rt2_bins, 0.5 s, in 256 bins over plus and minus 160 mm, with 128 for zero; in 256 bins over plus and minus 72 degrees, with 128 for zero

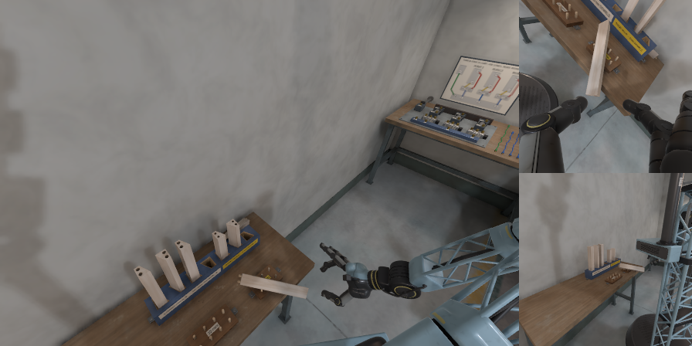R 424 -116 126, 39 63 -67, 92 -20 34, 61, tips 0 -43 175, 30 125 157, 0 41 178, -30 125 157. Base. Camera 25 192 1020, 76 -10 -64, -13 -99 0

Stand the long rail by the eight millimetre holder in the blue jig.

0 118 143 76 152 110 127 152 128 128 128 128 128 128 128 128 128 128 128 128 128 128 128
